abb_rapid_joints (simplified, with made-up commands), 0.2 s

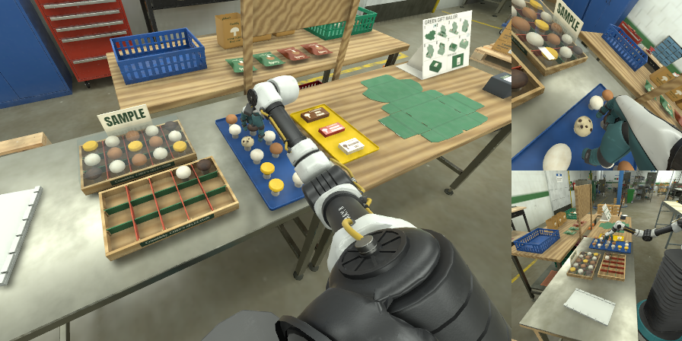R joints 34 39 72 40 -73 -9, 560 -521 932, -1 0 -100, 100 -4 -1, 42, tips 15 8 124, 15 85 126, 7 44 74, -10 40 66, -21 39 59. Torso joints 369. Base. Head -43 46. Camera 62 -61 1471, 49 -47 -73, -68 -73 1
MoveAbsJ [34.4,39.4,72.4,40.1,-72.8,-9.4], v10, fine, tool0;
g_MoveTo 41.5;
Set_thumb [14.7,7.8,124.4];
Set_index [15.0,85.1,125.5];
Set_middle [6.5,43.6,74.1];
Set_ring [-9.6,40.2,66.3];
Set_little [-21.5,38.9,59.3];
Set_torso [369.1];
Set_base [0.0,0.0,0.0];
Set_head [-43.0,45.9];

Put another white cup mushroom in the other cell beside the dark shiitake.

MoveAbsJ [39.2,43.0,61.1,47.2,-70.0,-21.4], v300, fine, tool0;
Set_thumb [14.6,8.0,124.5];
Set_middle [6.5,43.7,74.2];
Set_ring [-9.6,40.2,66.4];
Set_little [-21.2,38.9,59.1];
Set_head [-42.9,45.8];
